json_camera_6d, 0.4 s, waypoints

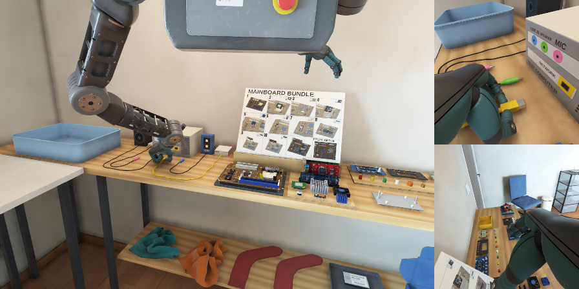R 375 -263 944, 42 65 64, 74 17 -66, 96, tips 15 -12 123, 21 106 124, 4 106 125, -13 107 122. L -238 77 1191, 13 75 64, 94 11 -32, 2, tips 18 -34 106, 18 -58 108, 6 -43 69, -10 -40 61. Camera 1257, 2 -95 -30
{"right": {"position": [0.375, -0.263, 0.944], "rotation": [0.532, -0.743, 0.406, 0.736, 0.169, -0.655], "gripper": 0.096, "thumb": [0.015, -0.012, 0.123], "index": [0.021, 0.106, 0.124], "middle": [0.004, 0.106, 0.125], "ring": [-0.013, 0.107, 0.122]}, "left": {"position": [-0.238, 0.077, 1.191], "rotation": [0.311, -0.649, 0.694, 0.941, 0.109, -0.319], "gripper": 0.002, "thumb": [0.018, -0.034, 0.106], "index": [0.018, -0.058, 0.108], "middle": [0.006, -0.043, 0.069], "ring": [-0.010, -0.040, 0.061]}}

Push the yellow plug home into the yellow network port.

{"right": {"position": [0.375, -0.263, 0.944], "rotation": [0.533, -0.743, 0.406, 0.736, 0.169, -0.656], "gripper": 0.096, "thumb": [0.015, -0.012, 0.123], "index": [0.021, 0.106, 0.124], "middle": [0.004, 0.106, 0.125], "ring": [-0.013, 0.107, 0.122]}, "left": {"position": [-0.221, 0.049, 1.189], "rotation": [0.244, -0.648, 0.722, 0.965, 0.088, -0.247], "gripper": 0.000, "thumb": [0.018, -0.042, 0.102], "index": [0.020, -0.048, 0.103], "middle": [0.006, -0.043, 0.064], "ring": [-0.010, -0.042, 0.057]}}
